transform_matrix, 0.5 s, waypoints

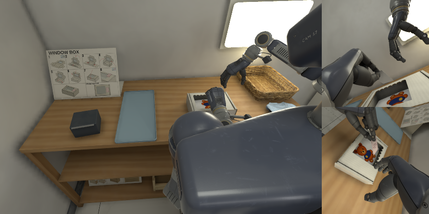R 559 -121 935, 4 -17 -98, 5 98 -17, 76, tips 15 1 125, 21 92 126, 4 92 125, -12 93 121, -27 92 108. L 494 6 929, 88 -7 -47, -47 -5 -88, 0, tips 15 -42 123, 17 -51 125, 6 -45 63, -10 -43 56, -22 -42 51. Base. Camera -138 299 1400, 76 -3 -65, -6 -100 -2
right matrix: -0.998 0.050 0.038 0.559 0.043 0.984 -0.171 -0.121 -0.046 -0.169 -0.985 0.935; gripper: 0.076; thumb: 0.015 0.001 0.125; index: 0.021 0.092 0.126; middle: 0.004 0.092 0.125; ring: -0.012 0.093 0.121; little: -0.027 0.092 0.108
left matrix: -0.035 -0.471 0.881 0.494 -0.996 -0.052 -0.067 0.006 0.077 -0.881 -0.468 0.929; gripper: 0.000; thumb: 0.015 -0.042 0.123; index: 0.017 -0.051 0.125; middle: 0.006 -0.045 0.063; ring: -0.010 -0.043 0.056; little: -0.022 -0.042 0.051
base: 0.000 0.000 0.000

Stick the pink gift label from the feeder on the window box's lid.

right matrix: -0.998 0.050 0.037 0.560 0.043 0.985 -0.170 -0.122 -0.045 -0.168 -0.985 0.934; gripper: 0.075; index: 0.021 0.092 0.125; little: -0.028 0.094 0.107
left matrix: 0.062 -0.436 0.898 0.502 -0.992 -0.122 0.009 -0.078 0.106 -0.892 -0.440 0.914; thumb: 0.018 -0.055 0.117; index: 0.021 -0.030 0.115; ring: -0.010 -0.041 0.057; little: -0.021 -0.041 0.051
